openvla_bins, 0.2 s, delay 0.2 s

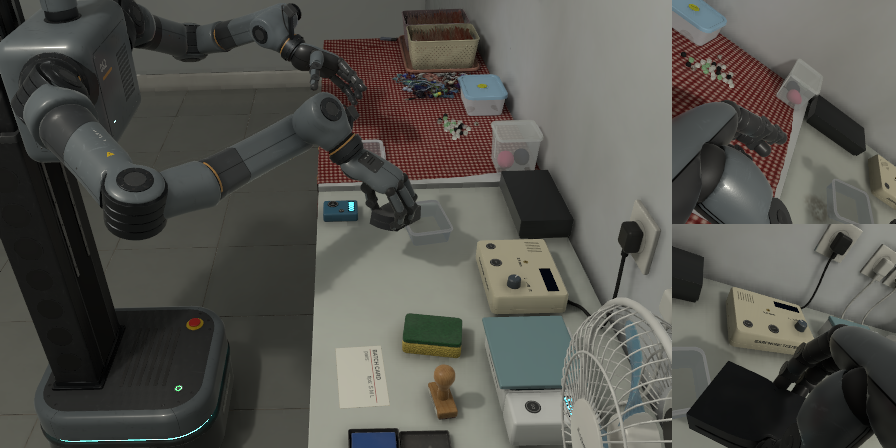R 101 -23 1239, 17 77 62, 84 22 -50, 44, tips 17 16 124, 26 76 125, 6 77 125, -15 70 121. L 3 -301 1481, 31 82 -49, -86 2 -52, 96, tips 17 13 122, 29 -106 124, 6 -107 125, -18 -107 121. Camera 786, -3 -82 -56

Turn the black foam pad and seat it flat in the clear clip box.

140 120 137 121 103 116 106 128 128 128 128 128 128 128 128 128 128 128 128 128 128 128 128 128 128 255 128 128 128 128 128 128 128 128 128 128 128 128
